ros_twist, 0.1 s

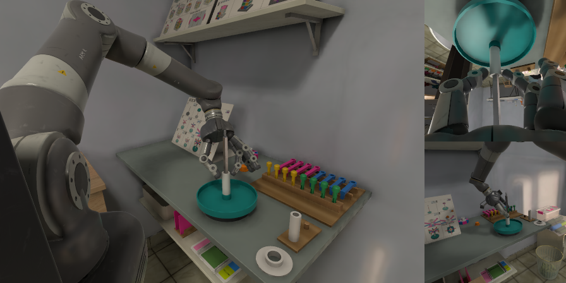R 449 -293 124, -56 -10 -82, 8 -99 6, 29, tips 0 -27 175, 30 97 176, 0 26 177, -30 96 176. Base. Camera -177 -198 444, 94 -9 -33, -11 -99 -4

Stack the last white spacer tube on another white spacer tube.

twist: {linear: {x: 0.063, y: -0.022, z: 0.069}, angular: {x: -0.01, y: -0.01, z: -0.08}}
gripper: {position: 0.041}
thumb: {thumb_x: 0.000, thumb_y: 0.012, thumb_z: 0.008}
index: {index_x: 0.000, index_y: 0.061, index_z: -0.048}
middle: {middle_x: 0.000, middle_y: 0.000, middle_z: 0.000}
ring: {ring_x: 0.000, ring_y: 0.020, ring_z: -0.018}
cmd_vel: {linear: {x: 0.000, y: 0.000}, angular: {z: 0.00}}
